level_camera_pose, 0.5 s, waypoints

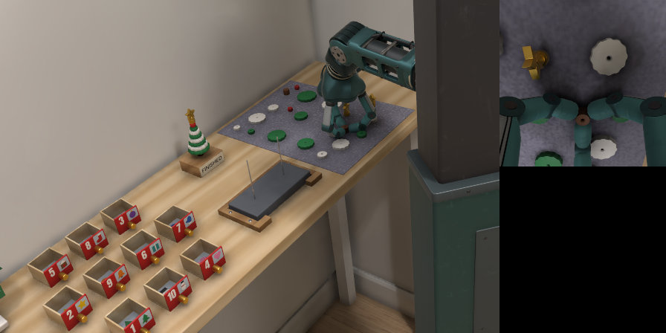R 79 740 1185, 0 100 0, 32 0 -95, 13, tips 0 -15 136, 13 8 136, -13 8 136. Base. Camera 1592, -10 55 83, 99 17 0
R520685546500600500532500405013t500500500i500500500m500500500 B500500500

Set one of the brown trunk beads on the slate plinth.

R520684546500600500532500405000t500503498i495498498m505498497
